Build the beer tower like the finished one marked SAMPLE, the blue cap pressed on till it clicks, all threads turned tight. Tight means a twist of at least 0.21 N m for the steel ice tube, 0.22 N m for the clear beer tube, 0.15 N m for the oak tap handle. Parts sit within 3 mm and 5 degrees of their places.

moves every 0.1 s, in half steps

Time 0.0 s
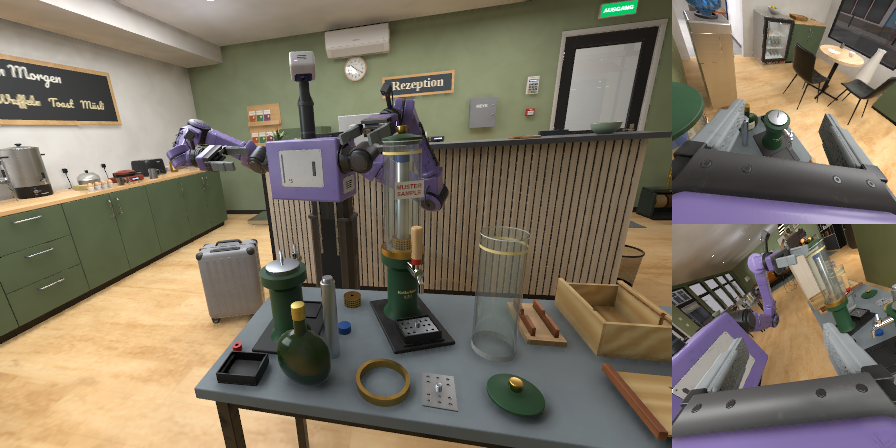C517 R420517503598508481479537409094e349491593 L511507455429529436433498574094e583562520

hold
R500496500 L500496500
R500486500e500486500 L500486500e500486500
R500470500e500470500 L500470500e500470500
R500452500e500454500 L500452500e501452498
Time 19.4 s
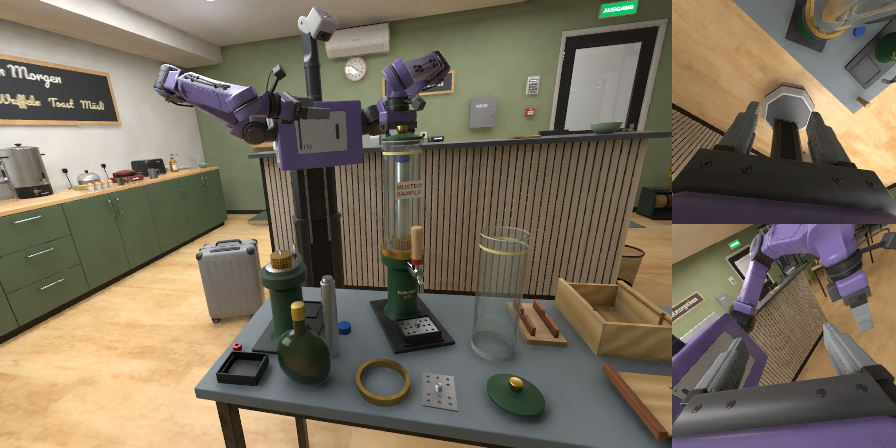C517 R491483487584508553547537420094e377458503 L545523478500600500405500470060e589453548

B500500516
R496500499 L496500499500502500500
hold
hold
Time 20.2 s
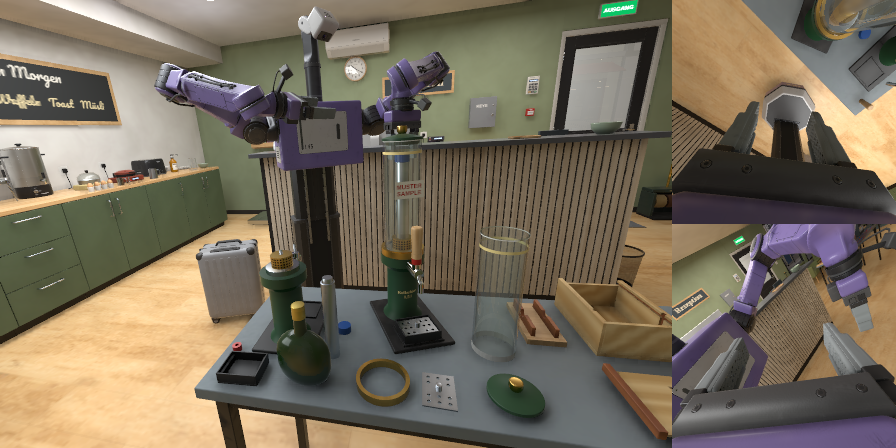C517 R493483487583508556549537421094e380458500 L548523479500600500405500468060e590453550

R504498491501504498500
R510496474500514494500
R519494450498526489500
R525494418497538486500
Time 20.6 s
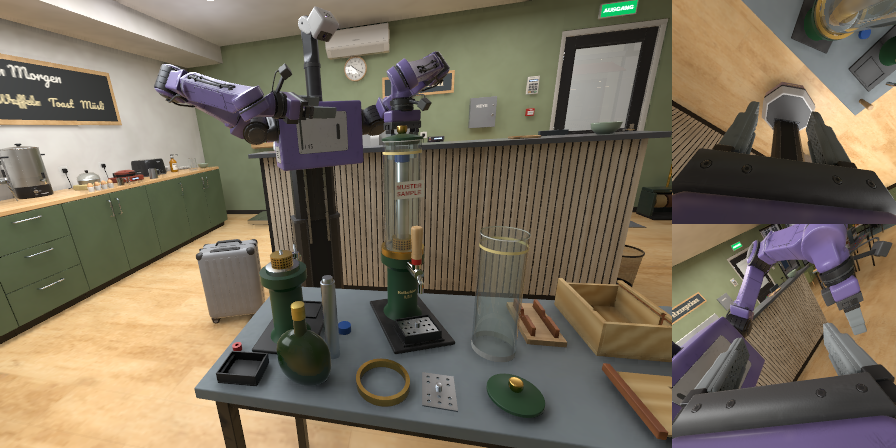C517 R494483485585506553547536420094e379458500 L548523479500600500405500468060e590453550

R528498387495552485500
R525506356493566484500e499516491
R515520328491578490500
R497540302490588498500
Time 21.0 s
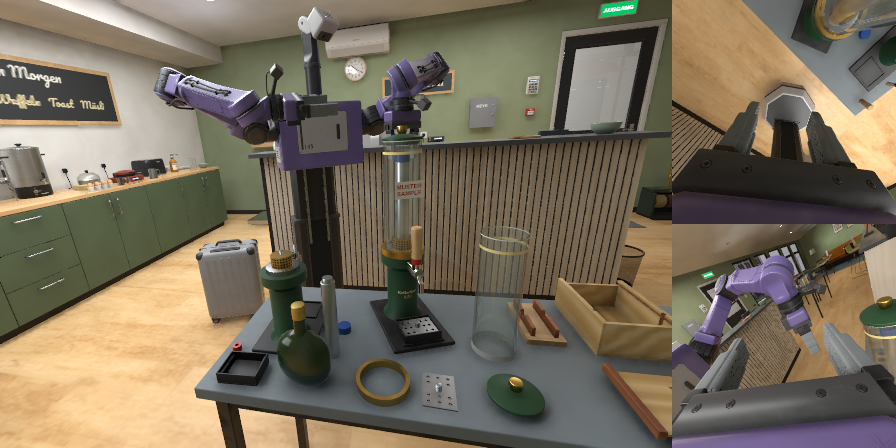C517 R499483465597499523523530407094e379461499 L548523479500600500405500468060e590453550

R474564284489594511500
R448594279493598525500e494528489
R418624284495596541500e493528491
R391652304503592555500e493528491
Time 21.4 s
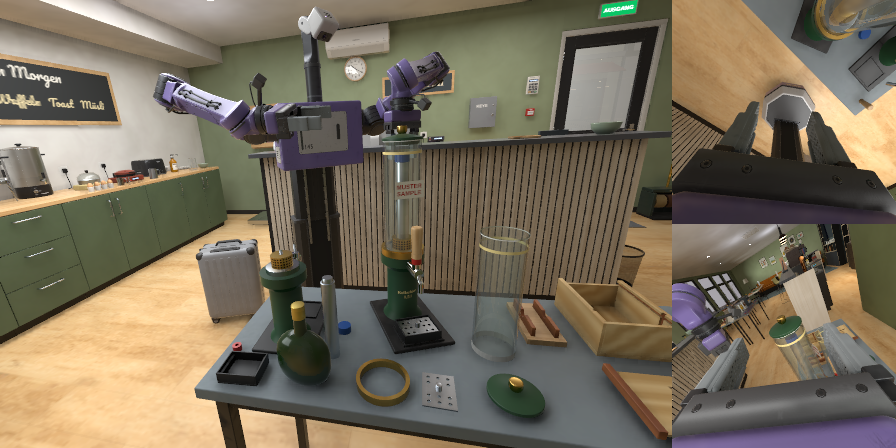C517 R493494432596507474473525407094e379465497 L548523479500600500405500468060e590453550

R366676335508582567500e490532492
R349692374520570576500e490534492
R340700415529556582500e490534494
R341696456538542581500e491534495
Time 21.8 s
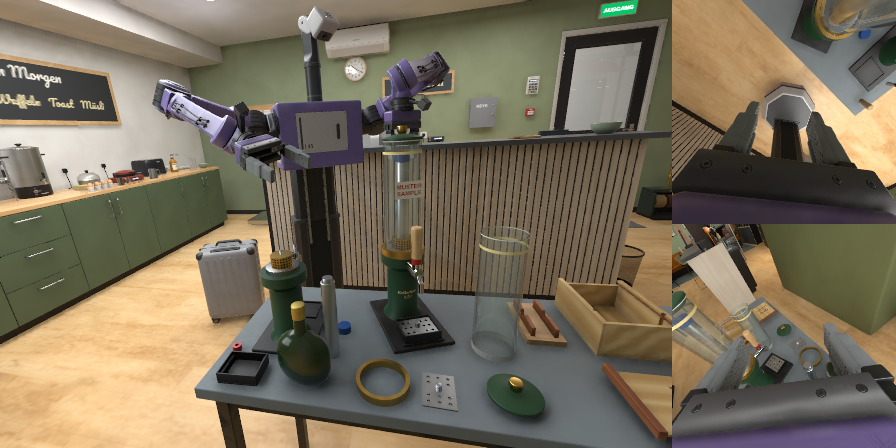C517 R473522409570541442433512427094e378470495 L548523479500600500405500468060e590453550

R346684492544528575500e493530495
R361666522550518566500e495524496
R378642543551510558500e495524496
R400616554549502546500
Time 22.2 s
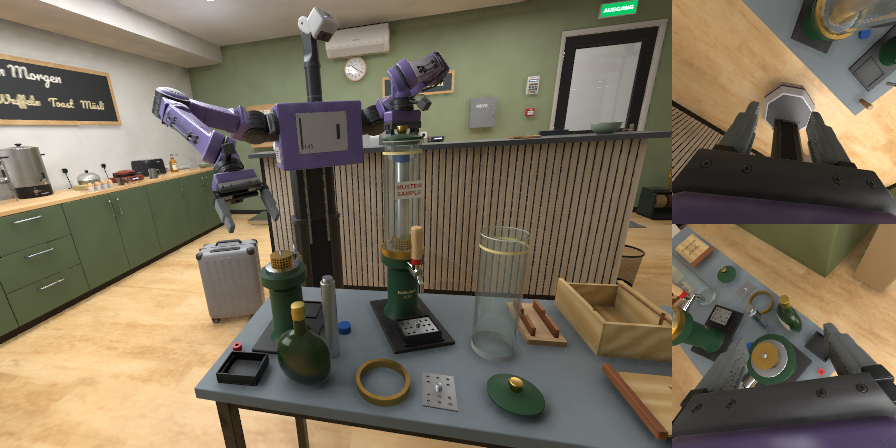C517 R451548409542575448422501438094e376474495 L548523479500600500405500468060e590453550

R421590555541498537500
R443566549533498526500
R462542537523498518500
R479524522
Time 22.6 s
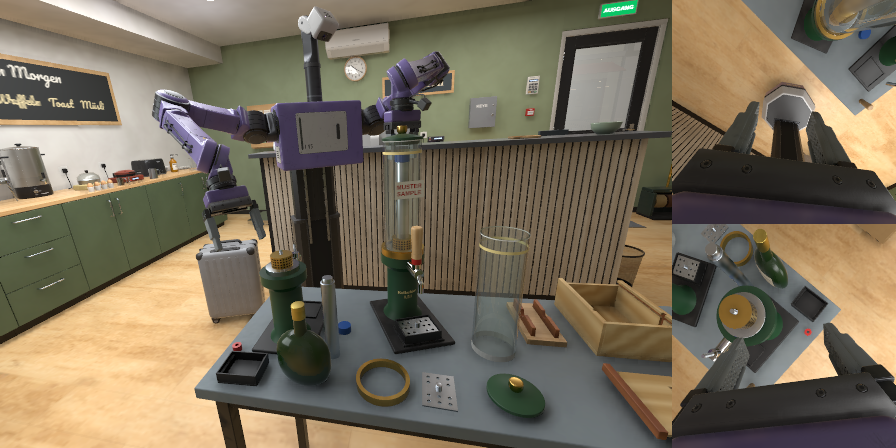C517 R440560416528589464422499437094e376476494 L548523479500600500405500468060e590453550

hold
hold
hold
hold
R489522496502496501460
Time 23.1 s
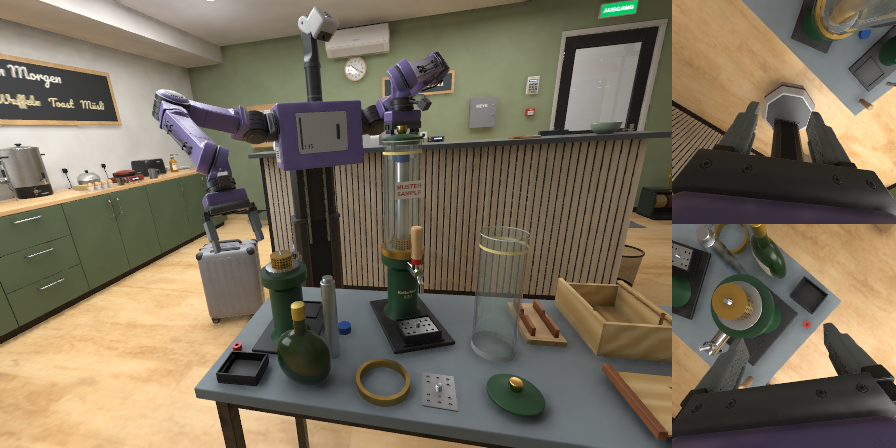C517 R439562418526591467422500437094e376476494 L548523479500600500405500468060e590453550

R476548489502492501460
R462580481502488501460
R454600474500486500486
R456618468500486500500
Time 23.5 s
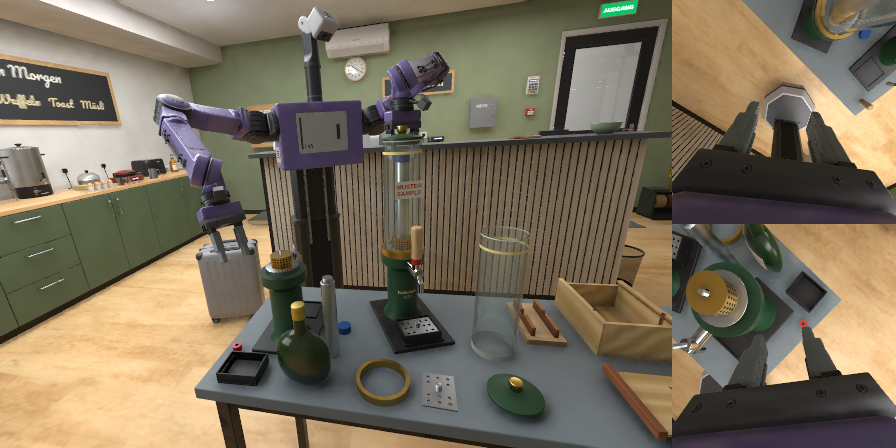C517 R435571415528591469425500433045e377480492 L548523479500600500405500468060e590453550

R464626465498486499500
R475628465498488499500
R485624466498490499500
R492612471498492499500
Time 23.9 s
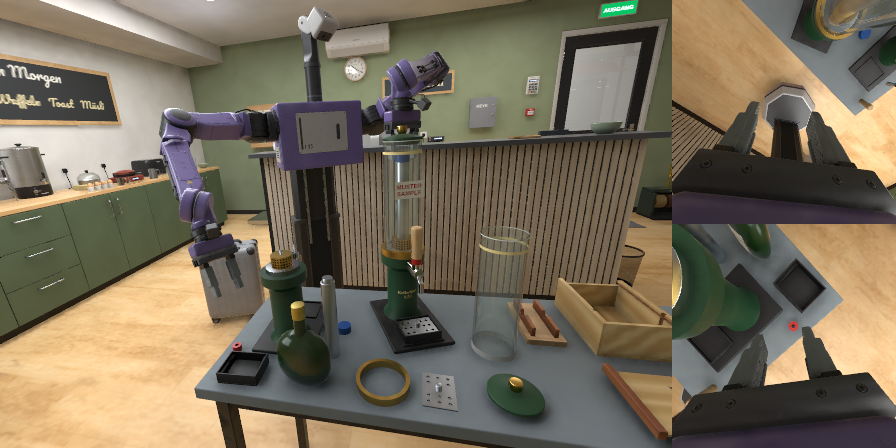C517 R430590410530591472430501428045e383492487 L548523479500600500405500468060e590453550

R499598476498494499500
R500580483
R504562489
R504540495
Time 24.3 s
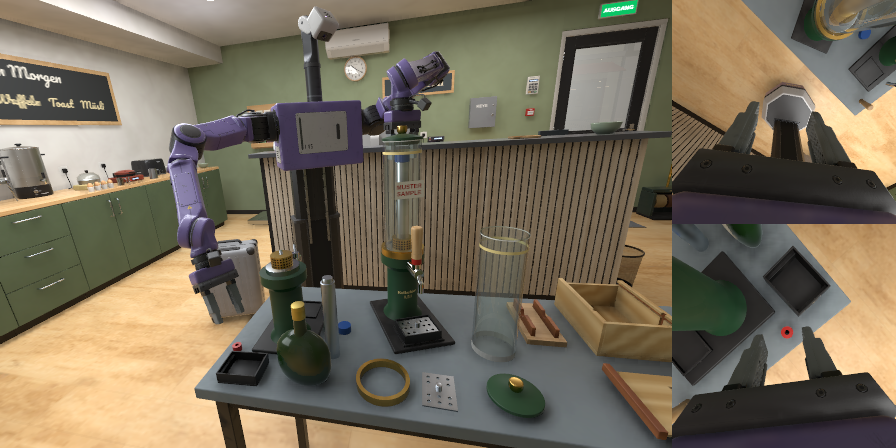C517 R430604407531591472432501426045e389502484 L548523479500600500405500468060e590453550

hold
hold
R500502500
hold
hold
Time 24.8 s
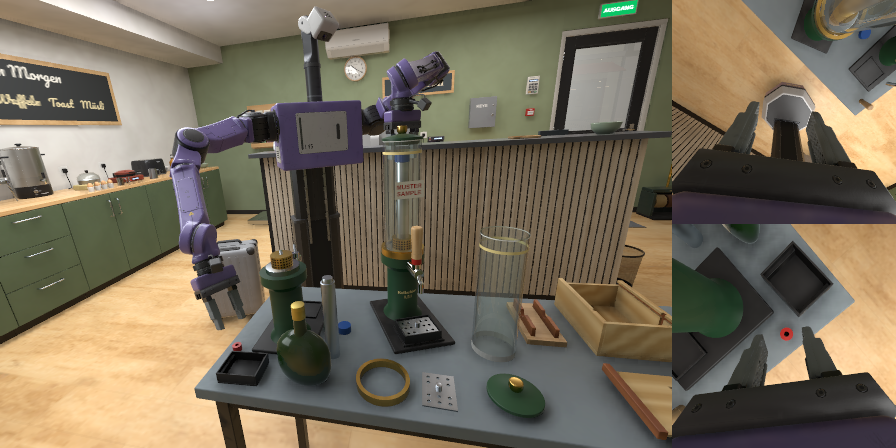C517 R430607407531591472432501426045e390505483 L548523479500600500405500468060e590453550

R503514497
R507528494
R510548491499498502500
R510560491
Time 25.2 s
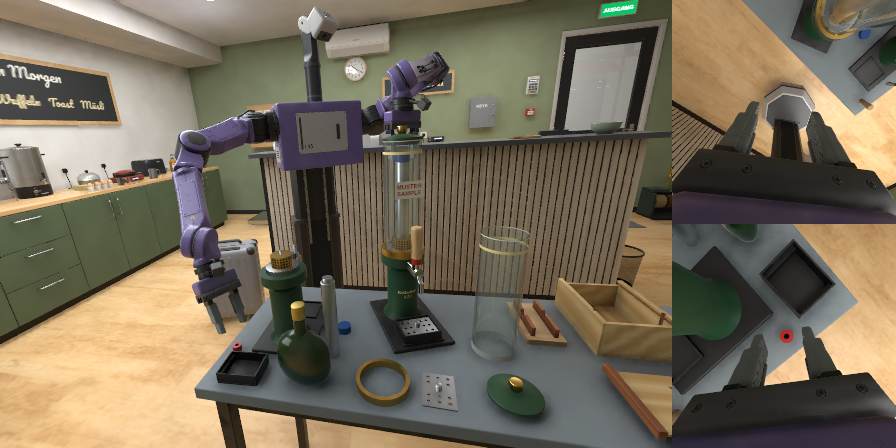C517 R431610406531591472433500426045e393508483 L548523479500600500405500468060e590453550

R509564493
R507562494
R503552497
R501540498
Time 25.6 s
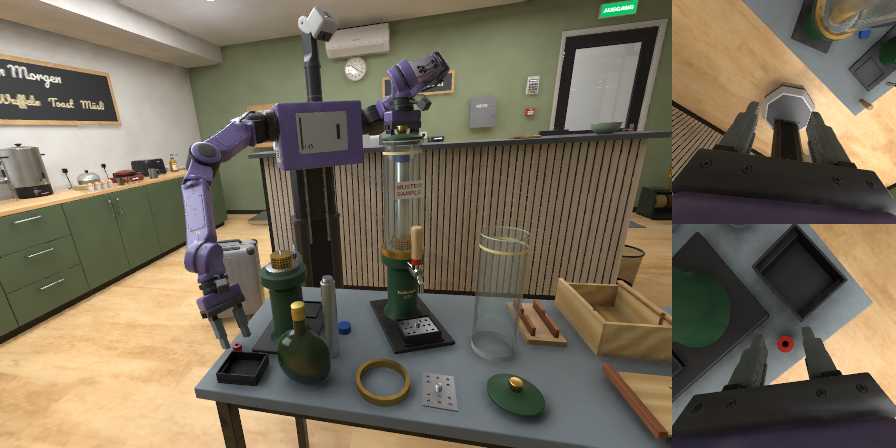C517 R433619405531591472433500426045e399516483 L548523479500600500405500468060e590453550

R500526500
R500516500
hold
hold
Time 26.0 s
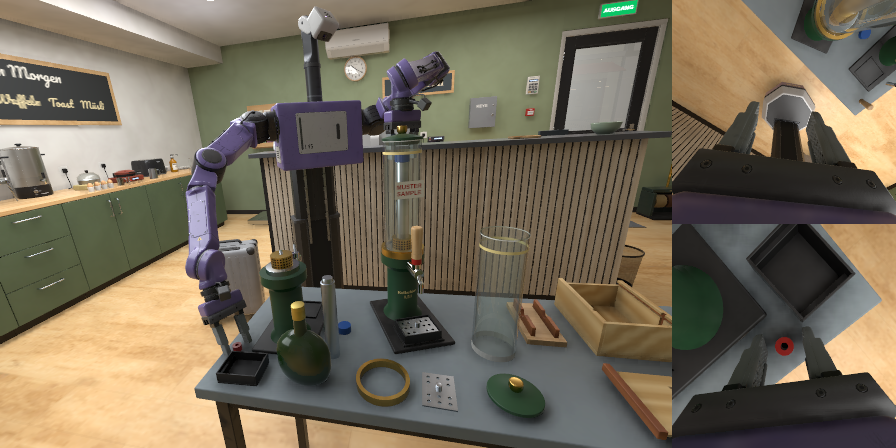C517 R433623405531591472433500426045e402520483 L548523479500600500405500468060e590453550

hold
hold
R500500500500500500460
R500500500500500500460
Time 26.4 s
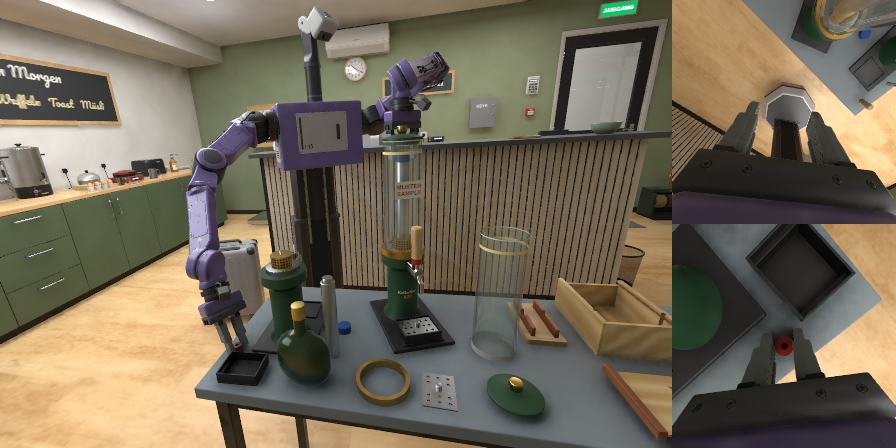C517 R433623405531591472433500426025e402520483 L548523479500600500405500468060e590453550

R500500500500500500475
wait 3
R500476500
R501448503
R506414517500504500500
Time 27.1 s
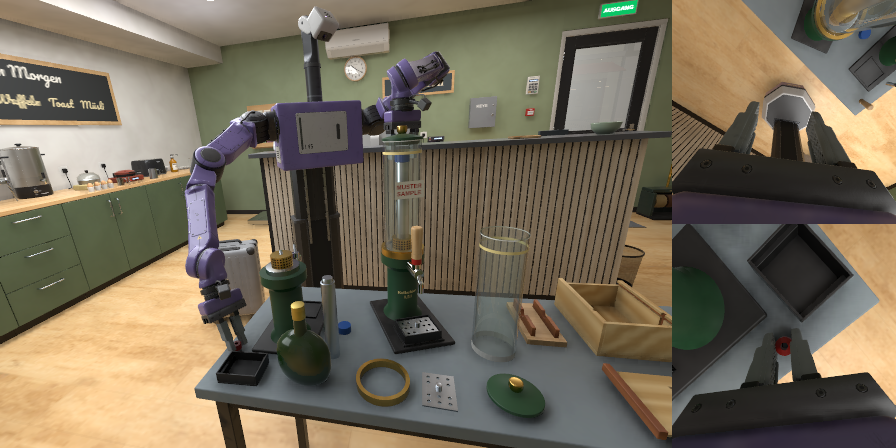C517 R433621404531591472433500426020e400518483 L548523479500600500405500468060e590453550

R515394540500508500500
R524384567502512501500e435352503
R529382586502514501500
R535382599504516500500
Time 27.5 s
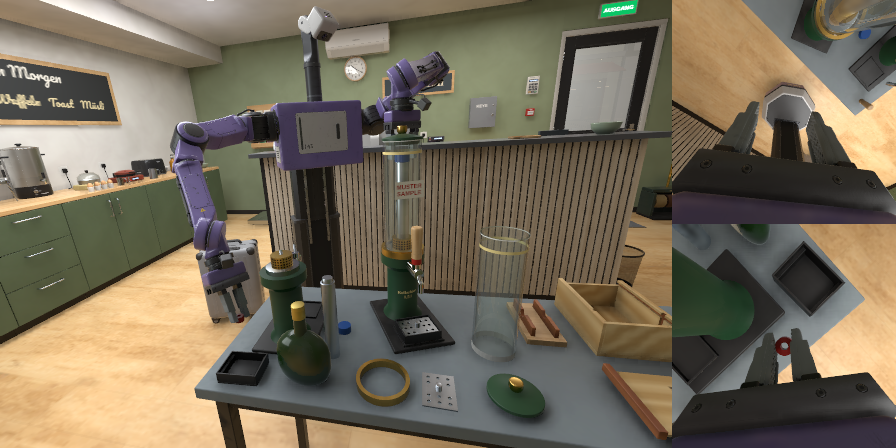C517 R435604411529591469429499429020e390497483 L548523479500600500405500468060e590453550

R540384603504518500500
R547386600504520500500
R556386594503520499500
R567386582502520501500
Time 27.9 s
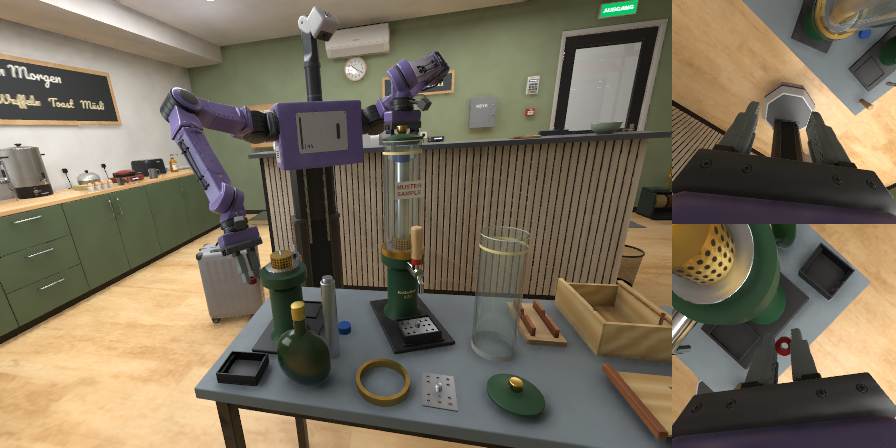C517 R442586426526591468423500436020e389475485 L548523479500600500405500468060e590453550

R577388572502520501500
R588392562500520500500
R593400553500520500500
R592414546500518500500
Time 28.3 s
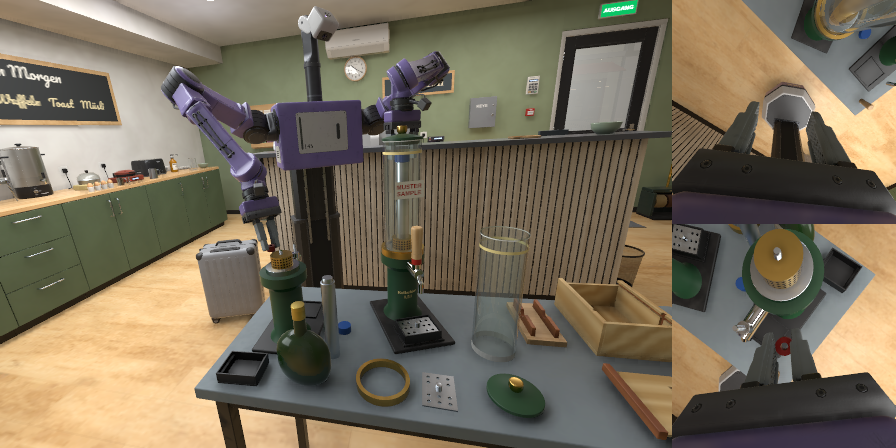C517 R453572436523591466417500444020e391462489 L548523479500600500405500468060e590453550

R582436538500516500500
R558474527500512500500
R537506516
R516520508
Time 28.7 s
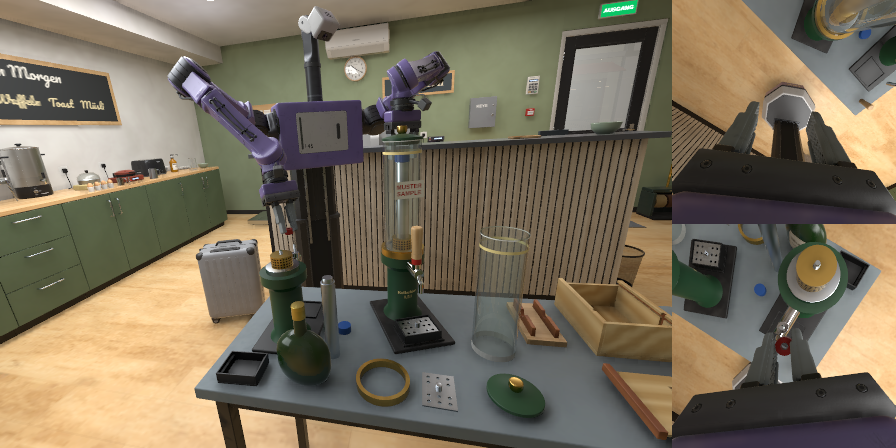C517 R465563442520591463413500451020e397457489 L548523479500600500405500468060e590453550

hold
hold
hold
hold
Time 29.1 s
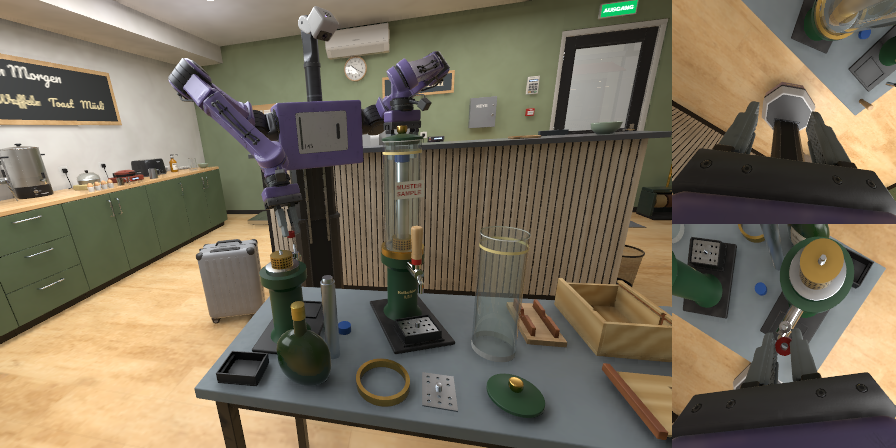C517 R466565442520591463412500452020e398459487 L548523479500600500405500468060e590453550

R507504488
R512508475
R514512469
R513514471
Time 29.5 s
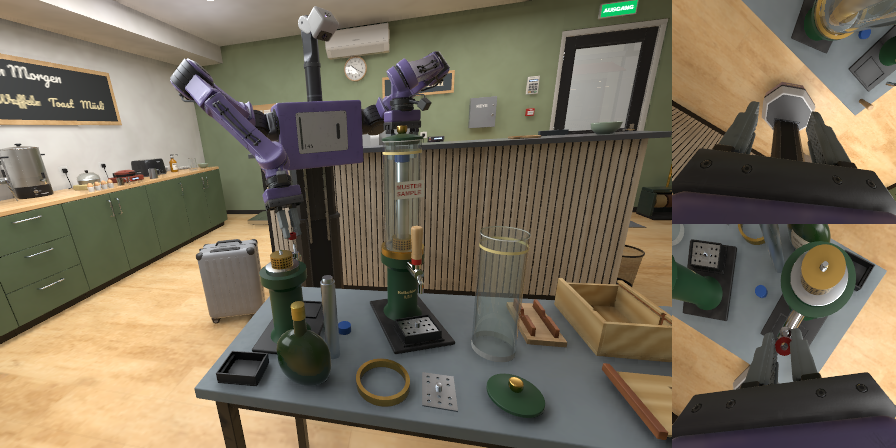C517 R467566439520591463412500452020e400460486 L548523479500600500405500468060e590453550

R509512482
R506508490
R501508496
R501508498
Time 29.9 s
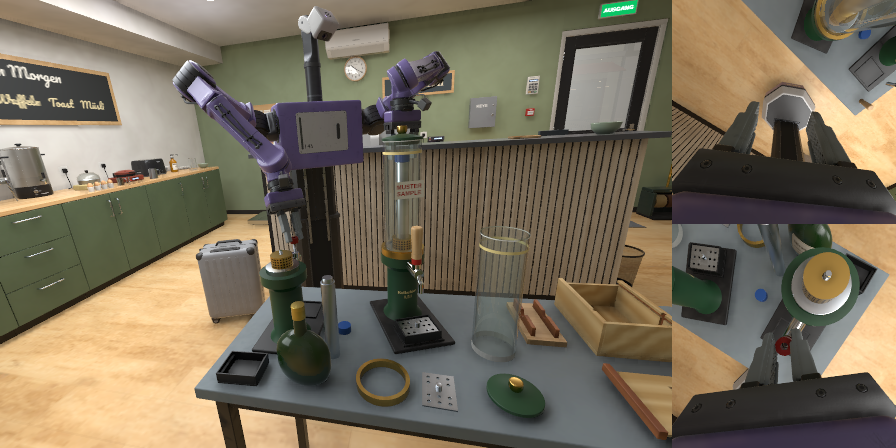C517 R468568437520591464412500452020e402461485 L548523479500600500405500468060e590453550

R500512500
R500516500
R500514500
hold
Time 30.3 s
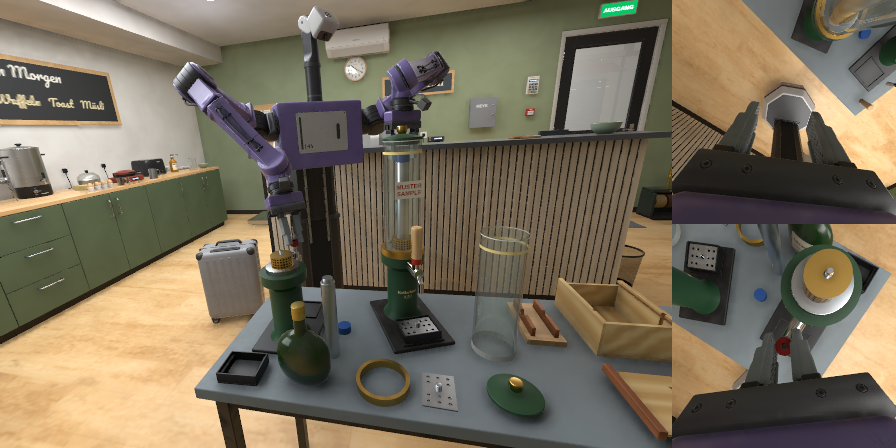C517 R468569437520591463412500452020e402462484 L548523479500600500405500468060e590453550

hold
hold
R499508502
R499516502
R500522500
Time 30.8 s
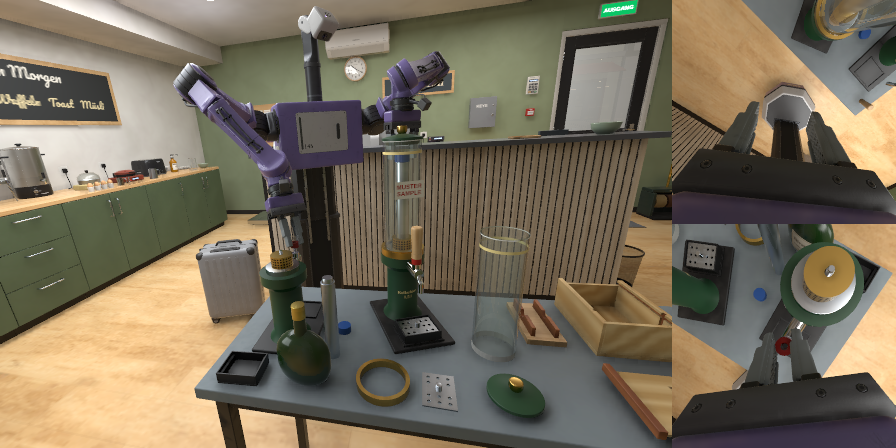C517 R468571437520591463412500452020e402463483 L548523479500600500405500468060e590453550

R500522500
R500518500
R500514500
hold
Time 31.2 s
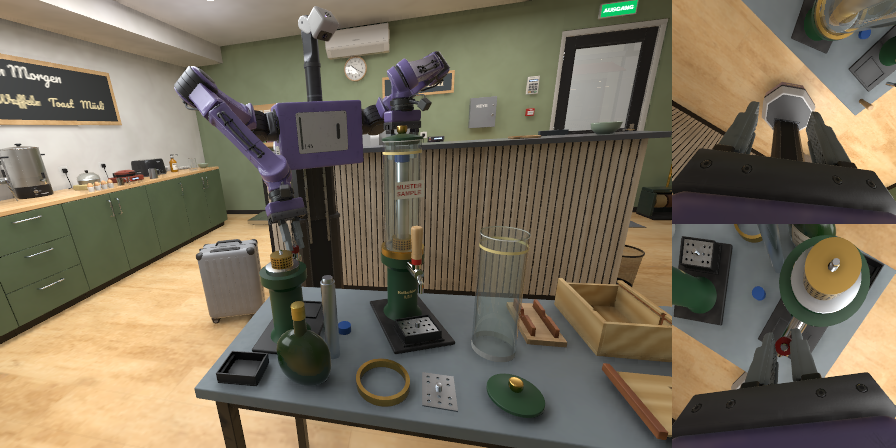C517 R468574437520591463412500452020e403465482 L548523479500600500405500468060e590453550

hold
hold
R500502500500500500516
hold
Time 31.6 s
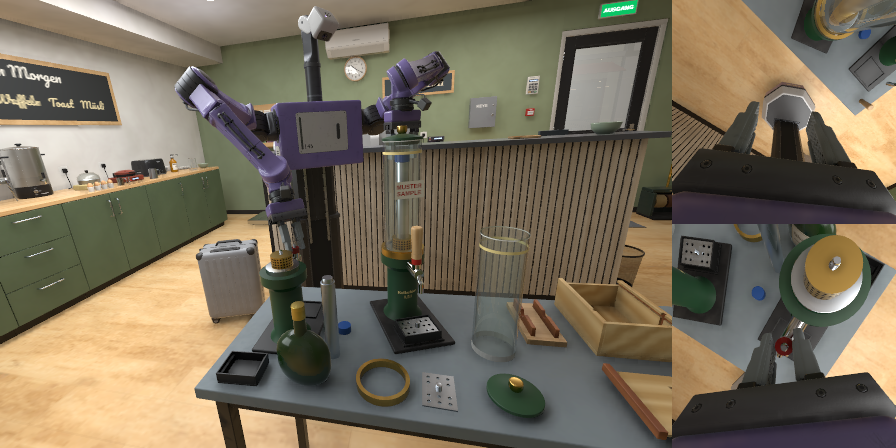C517 R468574437520591463412500452037e403465482 L548523479500600500405500468060e590453550

hold
hold
hold
hold
R500478500
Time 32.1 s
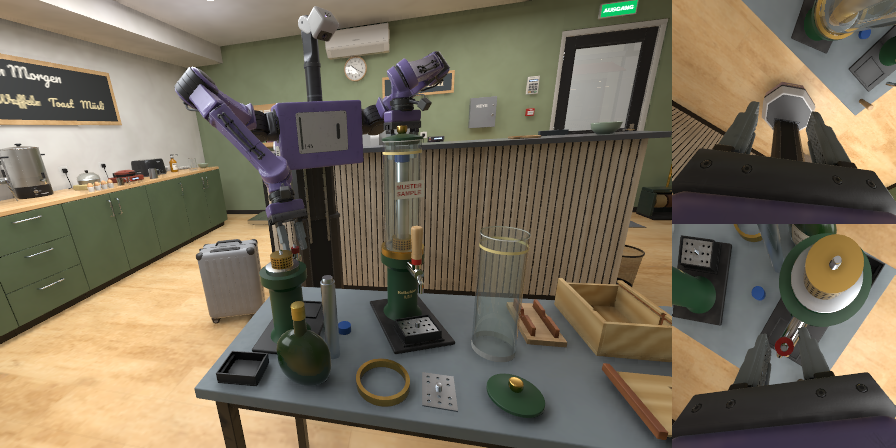C517 R468575437520591463412500452036e403465482 L548523479500600500405500468060e590453550

R496460505502498501500
R483462528507484505500
R467484554514468509516
R454520576520450516500
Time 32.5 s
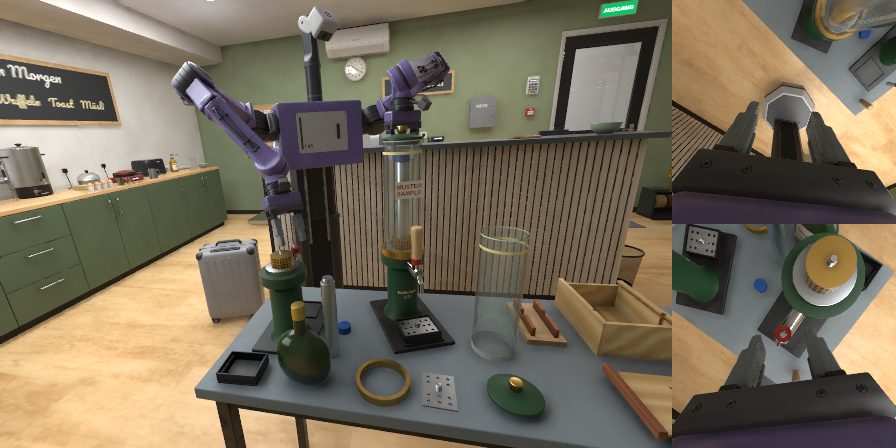C517 R466570441521593469417499444052e400462485 L548523479500600500405499468060e590453550

R448550585523440519500
R449576589525434525500
R450590590524430526500
R450598590523428530500
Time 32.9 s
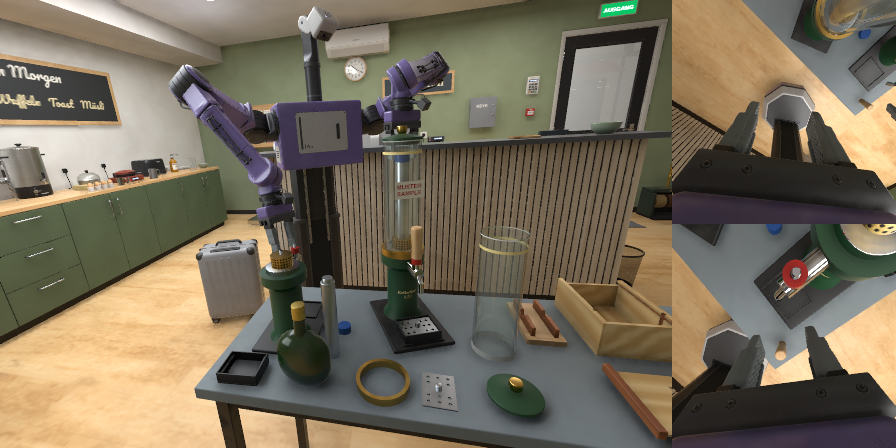C517 R457581455516598487441499419052e398463485 L548523479500600500405500468060e590453550

R454598585519430529500e546534470
R459592574515436527500
R464582561510448523500
R475568542506462517500
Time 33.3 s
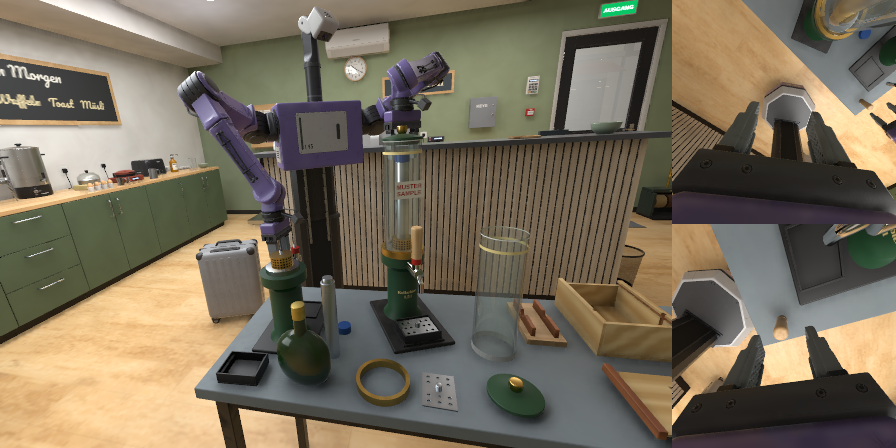C517 R451595466504600498471500404052e406469480 L548523479500600500405500468060e590453550

R484556526502476511500
R492536514
R498520506501496503500
hold
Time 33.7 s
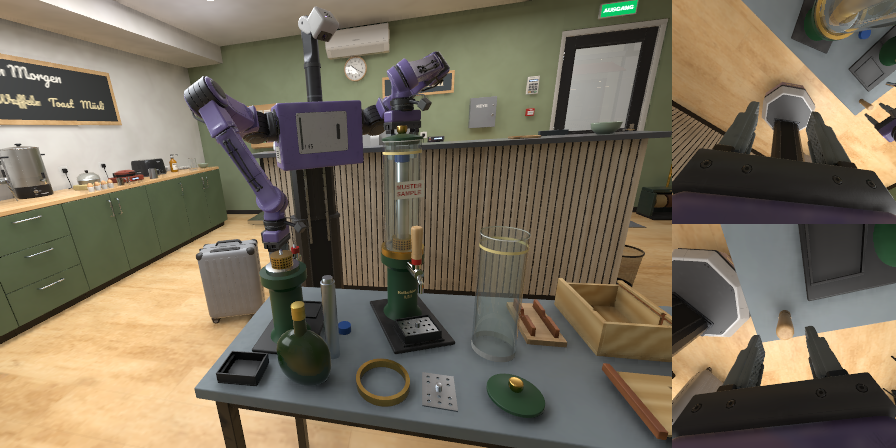C517 R450601468500600499478500402052e411473478 L548523479500600500405500468060e590453550

hold
hold
hold
R498512499
R498526499
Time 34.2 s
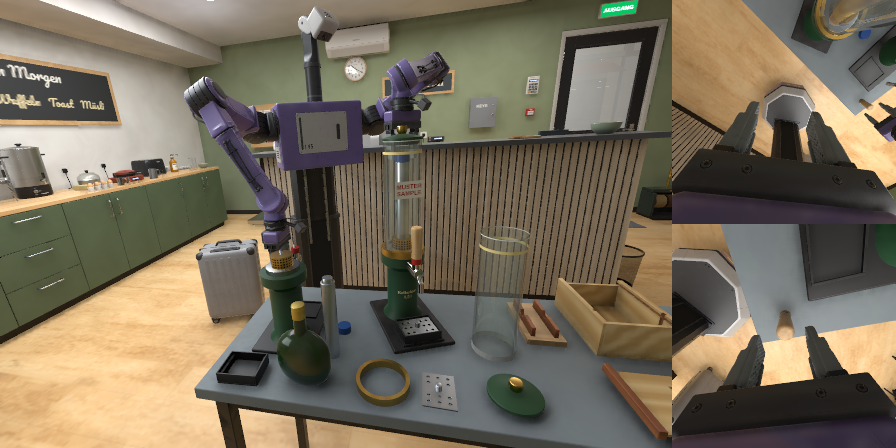C517 R450602468500600500478500402052e411473478 L548523479500600500405500468060e590453550

R498544499
R499556497
R498560499
R498558499
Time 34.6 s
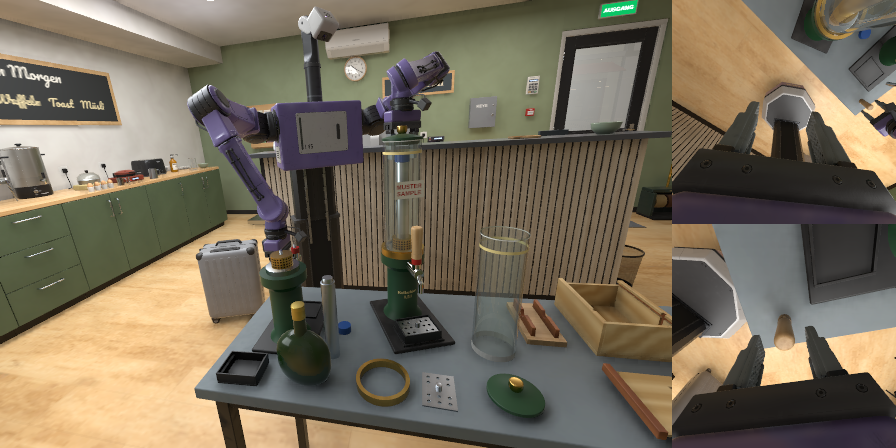C517 R450609468500600500478500402052e413479476 L548523479500600500405500468060e590453550

R498548499
R500536500
R500524500
R500514500
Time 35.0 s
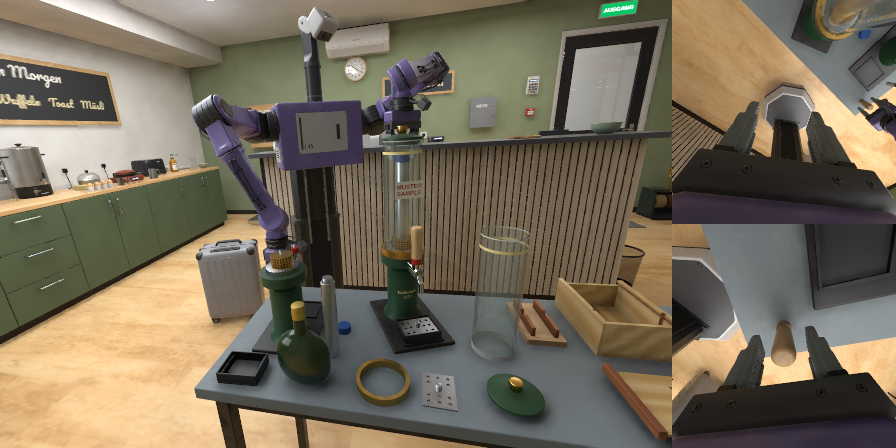C517 R450616468500600500478500402052e415485475 L548523479500600500405500468060e590453550

R500508500
hold
hold
hold
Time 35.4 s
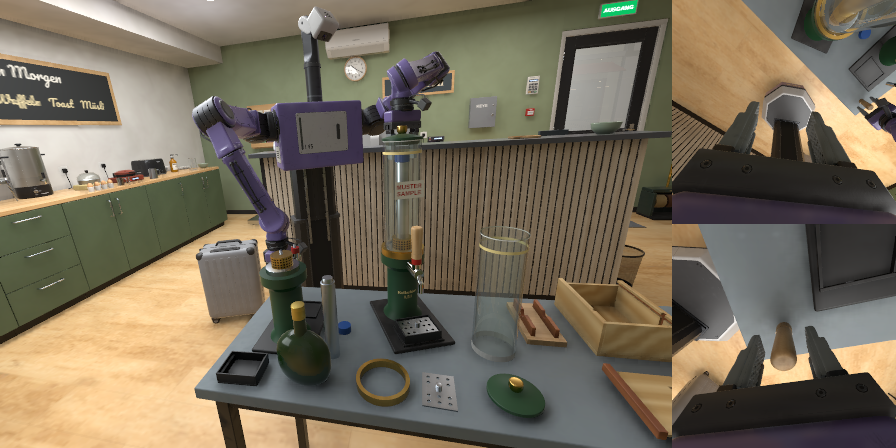C517 R450617468500600500478500402052e415486475 L548523479500600500405500468060e590453550

R500500500500500500460
R500500500500500500460
R500500500500500500468
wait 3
R500478500
